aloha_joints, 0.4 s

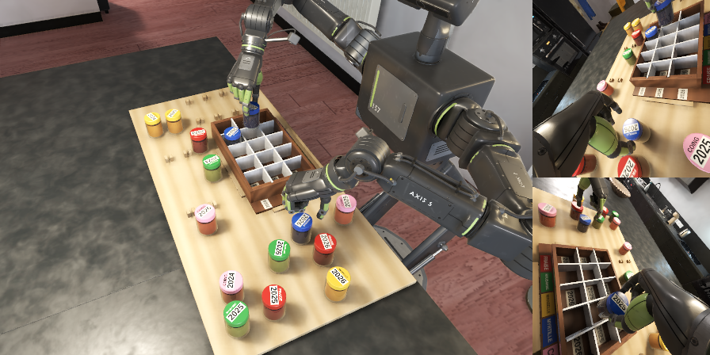R joints 135 60 -119 119 109 -54 9, 424 -174 155, 0 0 -100, 70 72 0, 26, tips 15 18 125, 15 73 125, 6 45 63, -10 43 56, -22 42 51. L joints 100 63 -84 118 93 -64 13, 442 180 114, 0 0 -100, -72 70 0, 39, tips 15 -10 125, 15 -84 125, 6 -44 74, -10 -41 66, -21 -39 60. Torso joints 374. Base. Camera 741 654 759, -29 -65 -70, -92 40 0
[1.739, 1.094, -1.465, 2.058, 1.615, -1.124, 0.232, 0.40, 0.015, -0.010, 0.125, 0.015, -0.084, 0.125, 0.006, -0.044, 0.074, -0.010, -0.041, 0.066, -0.021, -0.039, 0.060, 2.363, 1.040, -2.069, 2.068, 1.898, -0.934, 0.165, 0.27, 0.015, 0.018, 0.125, 0.015, 0.073, 0.125, 0.006, 0.045, 0.063, -0.010, 0.043, 0.056, -0.022, 0.042, 0.051, 0.374, 0.000, 0.000, 0.000]

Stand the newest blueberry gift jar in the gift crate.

[1.700, 1.105, -1.481, 2.078, 1.574, -1.088, 0.238, 0.40, 0.015, -0.010, 0.125, 0.015, -0.084, 0.125, 0.006, -0.044, 0.074, -0.010, -0.041, 0.065, -0.021, -0.039, 0.060, 2.295, 1.053, -2.103, 2.112, 1.796, -0.869, 0.202, 0.11, 0.017, 0.037, 0.121, 0.017, 0.054, 0.121, 0.006, 0.045, 0.062, -0.010, 0.043, 0.056, -0.021, 0.042, 0.051, 0.374, 0.000, 0.000, 0.000]
